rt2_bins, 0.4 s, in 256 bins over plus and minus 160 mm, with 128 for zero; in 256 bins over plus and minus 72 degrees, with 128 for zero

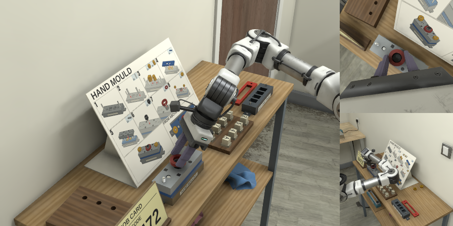R 587 372 93, 32 38 -87, 77 -64 1, 42. Camera 8 1189 894, 50 -67 -55, -81 -59 -1

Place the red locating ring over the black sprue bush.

0 128 128 120 128 128 128 182
